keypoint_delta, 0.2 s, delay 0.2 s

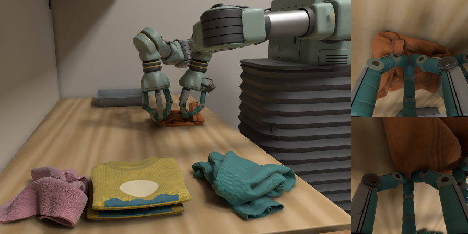R -49 256 1020, 15 99 -4, 93 -15 -33, 1, tips 0 -9 142, 8 5 142, -7 1 141. L 35 254 1051, -22 97 3, -48 -8 -87, 0, tips 0 9 143, 5 -4 141, -5 -3 141. Base. Camera 289, 0 24 97, 100 0 0

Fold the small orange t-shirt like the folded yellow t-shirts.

R492471516484503505519496485t500521486i473484477m526488478 L491472493488499486516503522t500478485i475515478m525515478 B500500500
